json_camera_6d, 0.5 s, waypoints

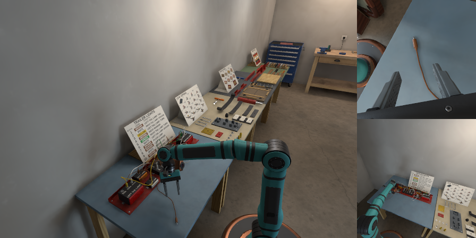R -32 412 1154, 15 99 -1, -99 15 -7, 56. Base. Camera 1859, -1 -87 -49
{"arm": {"position": [-0.032, 0.412, 1.154], "rotation": [0.063, -0.023, -0.998, -0.986, 0.153, -0.066], "gripper": 0.056}, "base": [0.000, 0.000, 0.000]}

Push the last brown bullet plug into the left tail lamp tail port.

{"arm": {"position": [-0.024, 0.450, 1.138], "rotation": [0.091, -0.254, -0.963, -0.990, 0.081, -0.115], "gripper": 0.056}, "base": [0.000, 0.000, 0.000]}
